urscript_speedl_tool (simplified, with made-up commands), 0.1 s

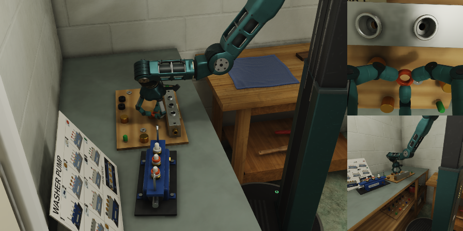R -93 875 1250, -2 100 0, -37 -1 -93, 22, tips 0 -20 136, 17 10 136, -15 9 136. Base. Camera 934, -1 57 82, 100 2 0

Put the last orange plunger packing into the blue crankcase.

speedl(in_tool([0.034, 0.125, -0.127, -0.11, -0.43, -0.47]), a=5)
rq_move(243)
set_thumb([0.000, 0.000, 0.000])
set_index([0.000, 0.000, 0.000])
set_middle([0.000, 0.000, 0.000])
set_base([0.000, 0.000, 0.00])
